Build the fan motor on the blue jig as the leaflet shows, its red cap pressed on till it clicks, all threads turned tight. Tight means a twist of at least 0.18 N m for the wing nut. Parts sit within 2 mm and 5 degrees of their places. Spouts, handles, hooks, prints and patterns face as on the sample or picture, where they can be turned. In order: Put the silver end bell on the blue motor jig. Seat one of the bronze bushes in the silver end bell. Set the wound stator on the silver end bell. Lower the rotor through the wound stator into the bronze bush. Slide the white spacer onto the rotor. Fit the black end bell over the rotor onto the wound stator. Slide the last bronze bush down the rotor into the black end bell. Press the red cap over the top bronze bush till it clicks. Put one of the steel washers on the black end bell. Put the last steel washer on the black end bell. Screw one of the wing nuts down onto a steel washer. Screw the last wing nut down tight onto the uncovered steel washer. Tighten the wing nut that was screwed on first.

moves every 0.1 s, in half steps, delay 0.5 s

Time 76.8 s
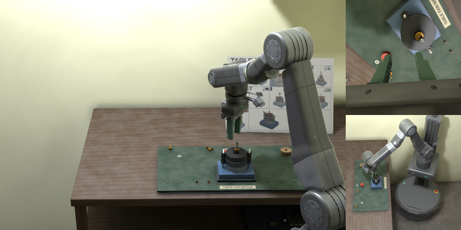C528 R551752679500600500444500417042e576642602

R500536516
R501522506503502501500
R501510502
R501502497500500500500
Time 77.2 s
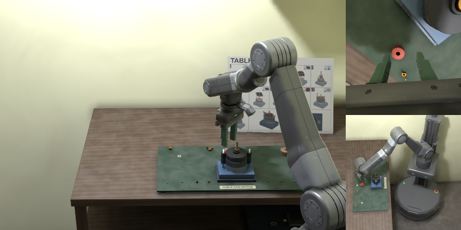C528 R549767693500600499437499422045e570654618

hold
R501498497
R501500497
R501512497
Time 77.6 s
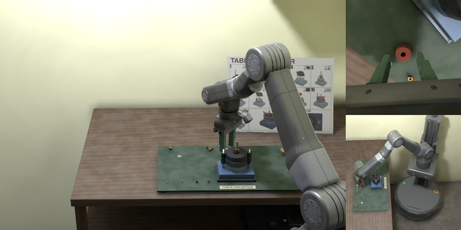C528 R549775696500600500435500424045e567661624

R501522497
R502524499
R502520499
hold
R501502497
